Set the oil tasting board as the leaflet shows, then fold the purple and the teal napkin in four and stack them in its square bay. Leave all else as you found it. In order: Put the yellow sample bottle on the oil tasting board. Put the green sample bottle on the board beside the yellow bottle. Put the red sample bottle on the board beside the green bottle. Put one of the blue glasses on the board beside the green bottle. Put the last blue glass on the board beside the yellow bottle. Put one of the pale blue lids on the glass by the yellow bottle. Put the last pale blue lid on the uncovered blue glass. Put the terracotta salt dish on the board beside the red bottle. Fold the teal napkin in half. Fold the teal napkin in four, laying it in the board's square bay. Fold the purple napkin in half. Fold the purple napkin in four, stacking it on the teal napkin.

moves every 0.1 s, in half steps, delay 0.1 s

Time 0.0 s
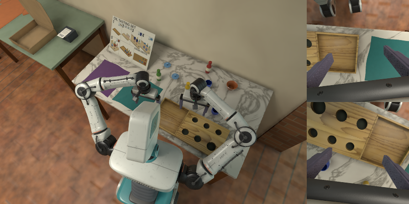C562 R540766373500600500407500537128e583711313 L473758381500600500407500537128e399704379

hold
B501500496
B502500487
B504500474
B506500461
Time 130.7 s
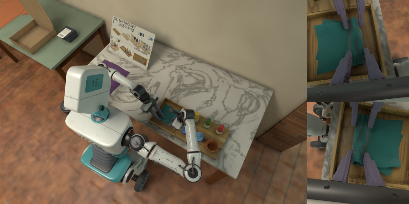C562 R508809371468592522556500583029e528757283 L491809383545584469444500417030e399750446

R497498495 L497496495
R499476498 L499468498
R498456501 L495442505
R497440505 L487428513
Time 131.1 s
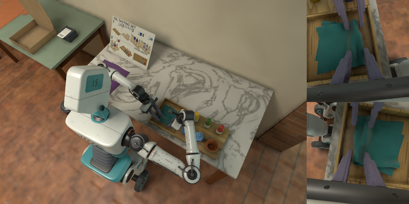C562 R507806370468592522556500583029e527759281 L490805381545584469444499417030e400750446

R486440517 L466438531501500502500e465462516
R465450533501500502500 L442464552
R450470548 L428486567501502502500
R441492556501500502500 L423502572
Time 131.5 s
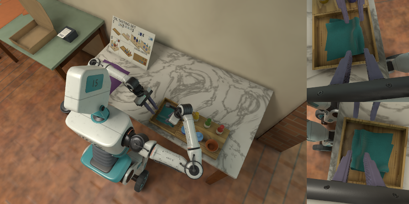C562 R502795375467592522556500583029e530754287 L481794390544585470444500417030e391743451

R438504559501500502520 L421508572501500504520
R438506561501500502500 L421508572503500505500
R436506561503502503500e514458569 L423506572
R436506561503502503500e512460571 L421508574501502504500
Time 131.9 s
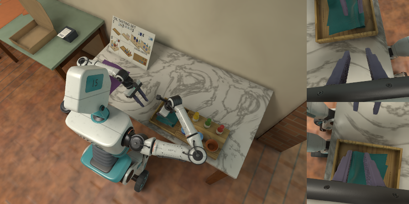C562 R488795389466591523556501583029e536746301 L463795407542586471443500418049e370746458

R438504561503500503500e508466578 L421508574501502504500
R438506561e503466583 L421508572503500505500
R438506561503502503500 L421508572503500505500
R438506561503502503500 L423506572
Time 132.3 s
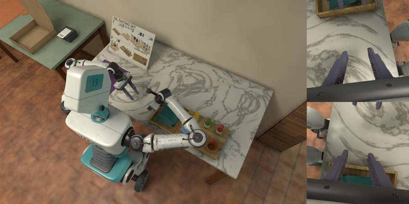C562 R474797402465590524557500582049e537737320 L446796423540587472443500418050e349749459

R438504561 L423506572501502504500
R438504561503500503500 L421506572503502505500e427500478
R438506561 L421508572503500505500
R438506561503502503500e471482579 L421506574
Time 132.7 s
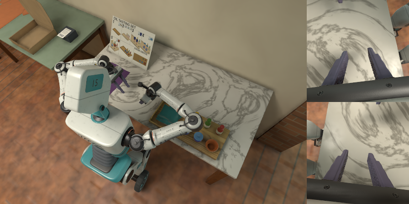C562 R460798416463589525557500582049e534732340 L428798439538588473442500419050e330751455

R436506561e467486576 L423506574501500504500
R438504559503502503500e461490575 L423506572503500505500
R438504561e458492572 L423508572
R438506561503500503500e455496569 L421508572503502503500
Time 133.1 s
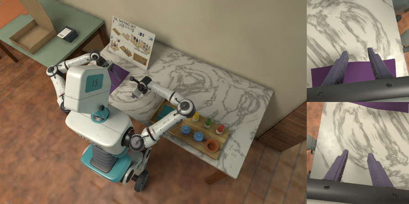C562 R446799430462589527558500582049e526729358 L410799455536589474442499418050e318752449

R438506561e454502565 L421506572503502505500
R438504559501502502500e450504562 L423506572503500505500
R436504561503502503500e445502559 L423508574
R438506561503500503500 L421508574503500505500
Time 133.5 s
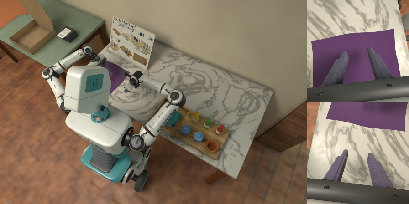C562 R432800443461588528558501581049e515729374 L393801472534591475441499419050e311753445

R438506559503500503500 L421506572
R438506559 L423506572503500503500
R440504560503502503500 L423506572503500503500
R443504556 L425508571503500505500
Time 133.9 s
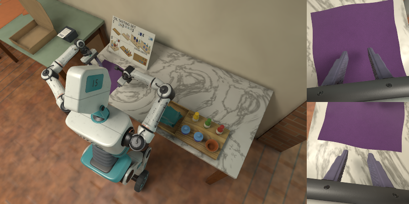C562 R417802457459587529558500581049e502731386 L375802488533591476441500419050e310753444

R452504546 L437506559503502505500
R465504535501500502500 L452504546
R480500522 L471502528503500503500
R494500509 L491500512
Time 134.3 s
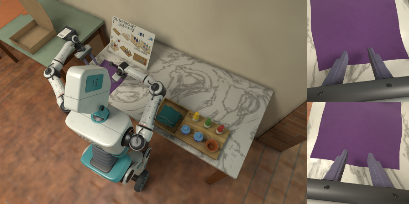C562 R408803466458586529559501581049e490736393 L362803500531592477441499419050e313753447

hold
L500500500
hold
R499510498 L499510498500498500500
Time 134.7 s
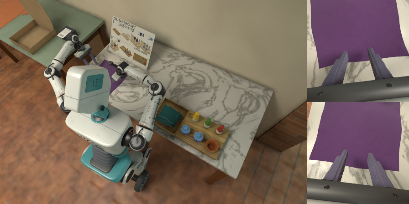C562 R407803466458586530559501581049e489736394 L361803500530593477441500419050e314753447

R497528497500498500500 L496528491500496500500
R497540497500496500500 L493540488
R497540497 L494540492500498500500
R499538498 L497536497
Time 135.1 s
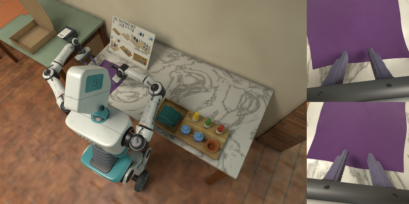C562 R407809466458586529557500582049e489739394 L360810499530593478442499418050e311755445

R500534500 L500534498
R500524500500500500489 L500524498500500500489
R498510501 L500510498
R500506500500500498490 L500506500500500500490
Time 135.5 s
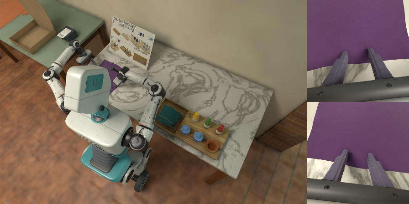C562 R407814466457585530557500582049e489742395 L360815498530593478443500418050e310757444

L500506502500500500490
L500506502500498500490
L500506500500498500490
R500506500 L500506500500500500490
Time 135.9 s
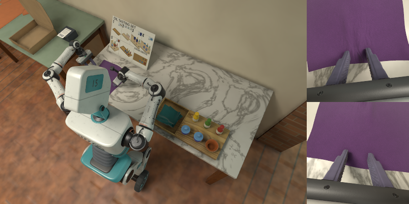C562 R406814466457585530557500582049e489742395 L360815498531593479443500418040e310757444

R500506500500500500490 L500506500500500500490
R500506502500500500490 L500506500500500500490
R500506502499500498490 L500506500500500500490
R500506500499500498490 L500506502500500500490
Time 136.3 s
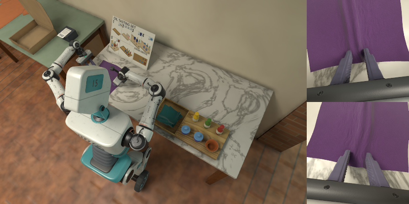C562 R406814466457585530557500582039e489742395 L360815498531593479443500418023e309757444

L500506502500500500490
R502506500500500500490 L500506500500500502490
R502506500500500500490 L500506500500500502495e500496500
R502506500500500498490 L500506500500500500495e500494502
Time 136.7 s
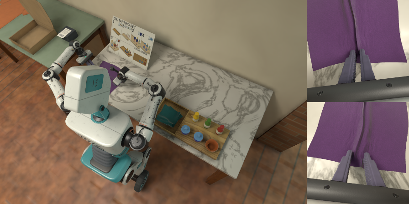C562 R406814466457585530557500582023e489742395 L360815498530593479443500418003e310757444

R500506500499500498490
R500506500498500500490
R500506500500500500490
hold
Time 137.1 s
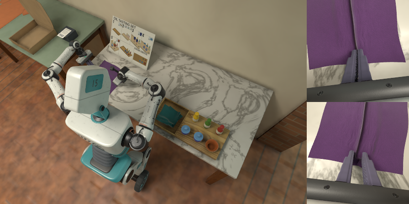C562 R406814466457585530557500582020e488742395 L360815498531593479443500418003e309756444

hold
R502506500499500498495
R502506500498500500495
R502506500498500500495
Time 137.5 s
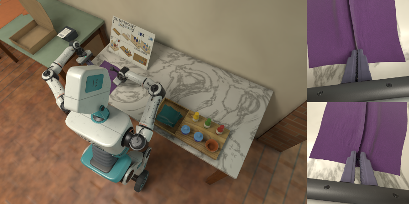C562 R406814466457585530557499582010e488742395 L360815498531593479443500418003e309756444

hold
hold
hold
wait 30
R502498499 L500498502
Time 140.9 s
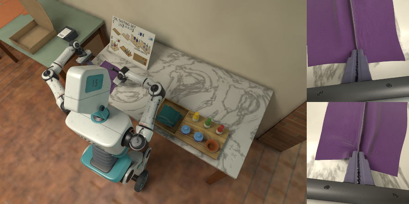C562 R406814466457585530557500582003e489742395 L360815498531593479443500418002e309756444

R500484498 L500484502
R500466500 L500466502500500500495
R500454500 L500456500
R502454500e497470495 L500454500
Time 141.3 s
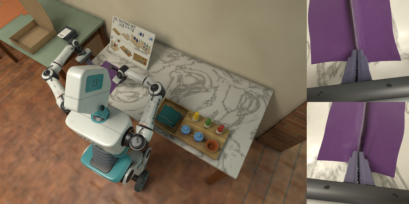C562 R406809466457586530557500582003e489740395 L360810498531593479443500418002e310755444

R500454500 L500454500
R500460500 L500458500
R500466500 L500466500
R500476500 L500478500
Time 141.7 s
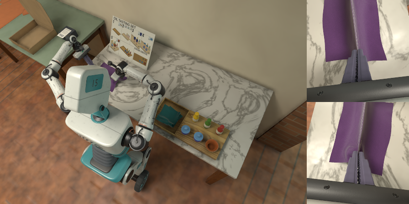C562 R406800466458586530557500582003e488735394 L360800498531593479443500418002e310752445

L500490500
hold
hold
hold
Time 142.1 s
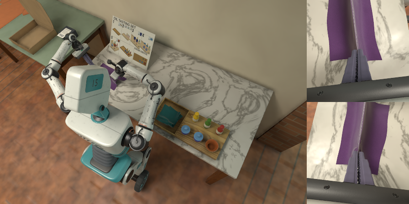C562 R406798466458586530557500582003e488733393 L360798498531593479443500418002e311751445

R500500500
R504492493500502498500 L509492496500504502500
R511478478499508498500 L523478491500508502500
R521462464497514497500 L537462484501512502500
R526450453495518495500 L546450478501516502500
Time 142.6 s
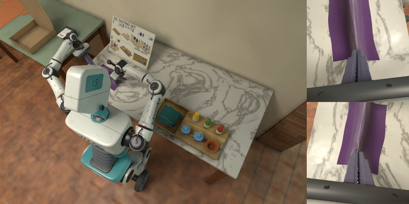C562 R407795464459586530559500580003e489730392 L363796497529593478441499420002e312751446

R529448447495518495500 L553448478501520502500
R530452445495520495500 L557450475502522500500
R532462442493522494500 L565460470502522500500
R537474433491524494500 L572472466503526503500e537472515
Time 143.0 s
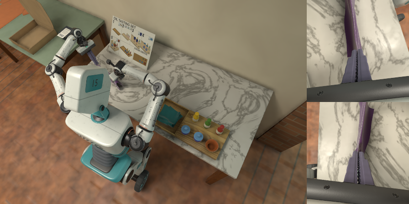C562 R414784453467588533571500571003e494718384 L374785492524594475430500429002e319747450

R538486429491528494500 L579486463503528503500e540466514
R538496427489530493500 L584494460503528503500e547482517
R538502427489528493500 L588500459504530501500e555488519
R538502429489528493500 L588502457504530501500e558478516
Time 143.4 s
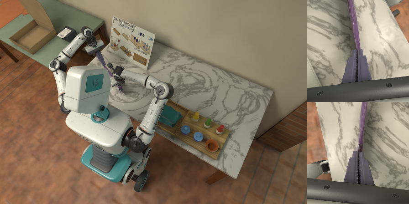C562 R422781437478592534584500554003e498707373 L392781484517595473416499445002e329742454

R538502429489530495500 L589500455504530501500e559478512
R535502430489530495500 L589500454504528501500e565484512
R536504435489528495500 L587504455504528501500e571492511
R535504440488526497500 L584504457504526501500e572494507
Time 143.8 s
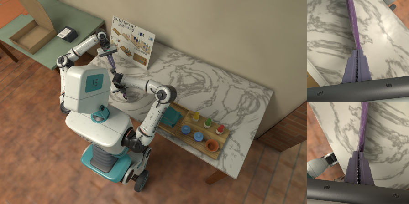C562 R430781421489595531594500534003e500700363 L412781474509596473406499466002e343737457

R535512457492520498500 L574512466502520499500e563498505
R536528478494512499500 L559526485502512499500e545502501
R536538496496506499500 L545538501e538514503
R540540505 L542542506e536518503
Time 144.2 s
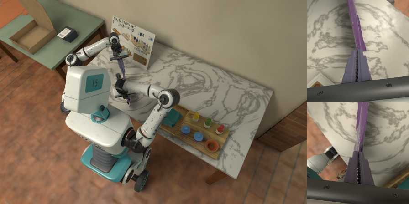C562 R438784411495596526598500519003e504698357 L428784467504597474402499481002e357737458

R544540506e526518494 L543542508
R546540507e526518494 L545540509
R545540509e528522494 L545540511
R545542509e528524494 L545542511
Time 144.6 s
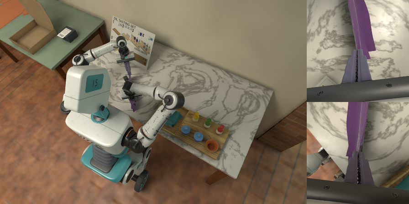C562 R448793413495597526598500518003e509702356 L438793468504596474402499481002e366741458

R545540509 L547540509
R547538509 L547540509
R548538507 L547538509
R548538507 L547538509
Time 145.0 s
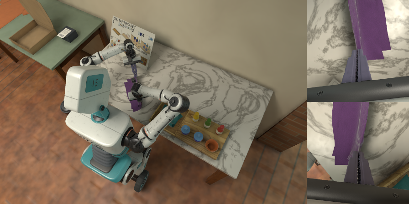C562 R458802415495597525598500518003e516708355 L448803470504596474402499481002e378745456

R545534509 L545534509
R543526508 L541526510
R532516506500500500527 L531516507502502500528
hold
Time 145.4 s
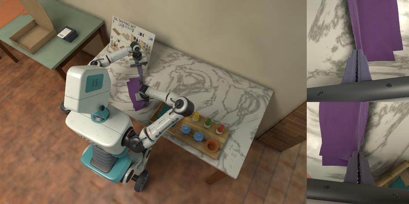C562 R468810417495597525598500518003e521714352 L458810472504596474402499481002e391749451

hold
hold
R500500500
L502500500
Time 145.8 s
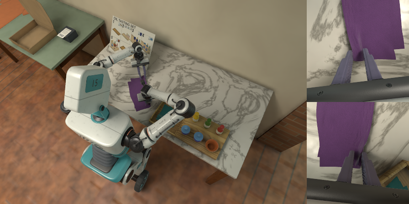C562 R470811417495597525598500518029e522715352 L460811472504597474402499482030e393749450

R506500501 L508500502
R518500504 L518500502
R526506504 L526506504
R528516505 L528516505
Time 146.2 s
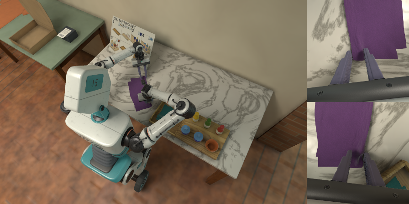C562 R472811417495597525598500518030e523716351 L462811473504597474402499482030e397749448

R521520505 L520520503
R512516503e502502500 L510518502
R504498501 L503500503
R500474500 L502472500
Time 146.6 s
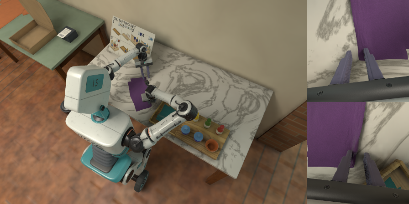C562 R476814418495597525598500518030e525718350 L466814473504597474402499482030e408751440

R500460502500496500500 L502458499500496498500e487476511
R496462507502490500500 L498462493499490498500e445480542
R495470511502486500500 L492468490499486498500
R495472511500484502500 L492468490499484496500
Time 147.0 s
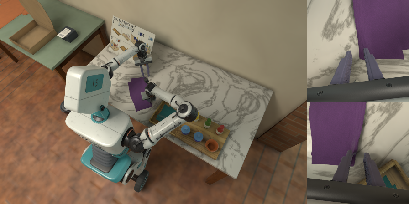C562 R476807419494596526598500522030e525716347 L466808473506597474402500479030e404748443

R495474511500480502540 L493472486497482495540
R493480521501470502540 L489480479495472495540
R490488526503462503540 L482488471494462492540
R487494530503456503540 L477496466492456492540
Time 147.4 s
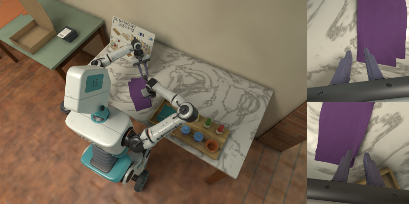C562 R475802422488596525592501539030e526717347 L464802469513596475407503463030e389745452

R487498530503452505540 L476500461492452490530
R489502530503450505526 L476502461492450490500
R486504532503450503500e496524534 L476504461492450492500
R486504532503450503500e491522537 L476504463492450492500
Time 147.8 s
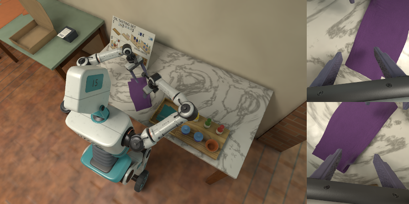C562 R472801429477595521573503569080e527724352 L459801462529593478427507432080e367747459

R489504530503448505500 L476504463492450490500e426494501
R489504530503448505500 L476504463492450490500
R489504530503450503500 L475504465492450492500
R489504530505450503500 L473504465492452492500
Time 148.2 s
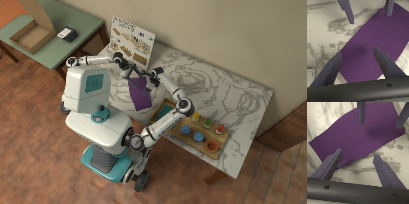C562 R469802436467594511540503591080e525730362 L454802454543590488459507409080e350746459

R491504529505450503500 L473502465492452490500
R492504527503452503500 L475502467492452490500
R490502526503454503500 L474502469492454492500
R492502523503464503500 L479502474493462494500
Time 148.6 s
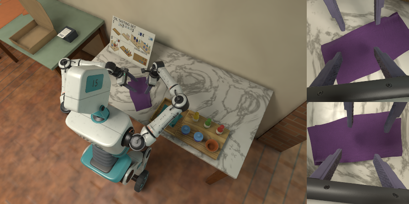C562 R467803442462593500503501600080e519737372 L448802446551586501496504400080e339745457

R496502516501474502500 L486502482495472495500
R498502508502486500500 L492502490497484497500
hold
hold
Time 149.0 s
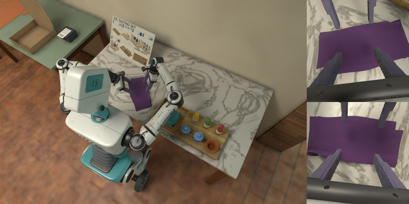C562 R466803446461592493482500598080e514740379 L444803442554584510518500402080e336745456

R502500500500500500500
hold
R500502500 L500502500
R497516495 L505514495
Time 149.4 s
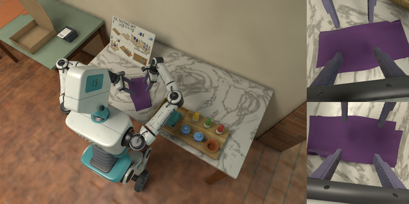C562 R466803446461592493482500598080e514740379 L444803442554584510519500402080e336745456

R496532491500498500500 L513532491
R498540491e504510499 L513540491500498500500e521510507
R499540494498498500500 L509538496
R499536498 L503536497
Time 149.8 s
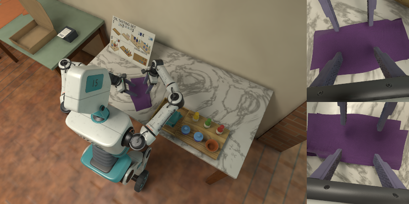C562 R465809444461592493481500598080e515741378 L446809440553584510519500402080e339747457

R500532500500500500489 L500532498500500500489
R500520500 L500520500
R498506500500500500490 L502508500500500500490
R500506498 L500508502500500502490
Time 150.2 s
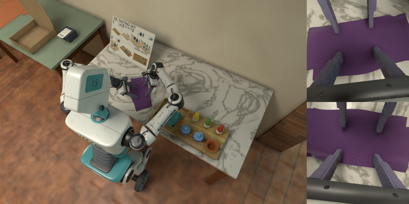C562 R465815444461592492480500598080e515744379 L447814440554584510519500402070e340750458

L498508501500500502490
R502506500500500500490 L500508502501500502490
R500506500500500500490
R502506499500500500490
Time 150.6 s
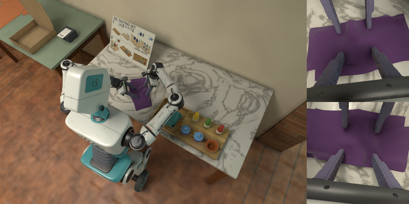C562 R465815444461592492480500598070e515744379 L447814440554584511519500402070e340750458

L498508501500500502490
L498508501500500502490
R500506500500500498490 L500508502500498502490
R500506500500500498490 L500508502500498502490
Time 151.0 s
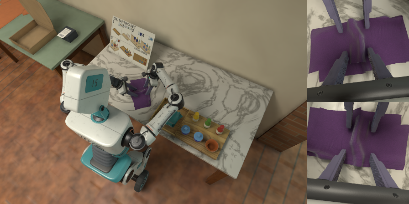C562 R465815444461592492480500598060e515744379 L447814440554584510519500402050e340750458

R502506500500500500490 L498508501501500502490
L498508501501500502490
L498508501500500502490
R502506500500500500490 L498508501500500502490
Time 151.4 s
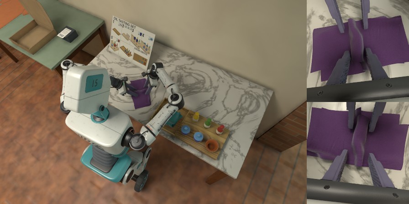C562 R465815444462592492480500598050e515744379 L447814440554584511519500402040e341750458

R502506500500500500490 L498508501500500502490
R502506500500500500490 L498508501500500502490
R502506500500500500490 L498508501500500502490
R500506500500500500490 L498508501500500502490
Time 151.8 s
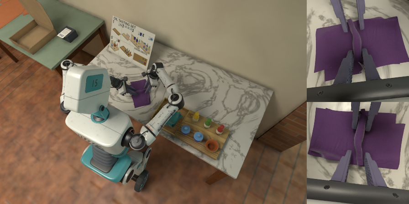C562 R465815444461592492480500598031e515744379 L447814440554583511519500402020e340750458

R500506500500500498490 L498508501500500502490
R502506500499500498490 L498508501500500502490
R502506500498500500490
R500506500500500500494 L498508501500500502491
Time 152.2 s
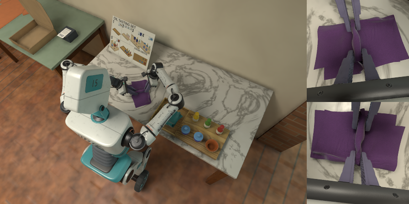C562 R465815444462592492480500598013e515744379 L447814440554583511519500402018e340750458

R500506500500500500494 L498508501500498502494
R502506499500500500494 L498508501499498504494
R502506499498500500494 L498508501499500504494
R500506498498500500495 L497508503500500502494
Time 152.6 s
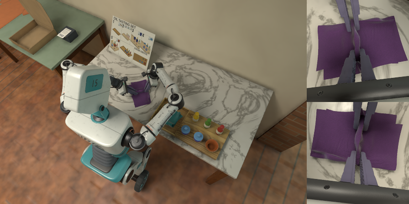C562 R465815444462592493480499598010e515744379 L447814440554584511520500402011e341750458

L497508503500500502494
L498508501500500502494
hold
hold
hold
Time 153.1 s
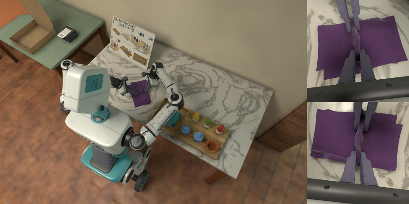C562 R465815444462592492480500598010e515744379 L447814440554584510519500402011e340750458

hold
R502502500500500500514 L497504503500500502514
R502498500 L497500503
R499498506 L496498509
R497498512 L497498514
R498498510 L498500510
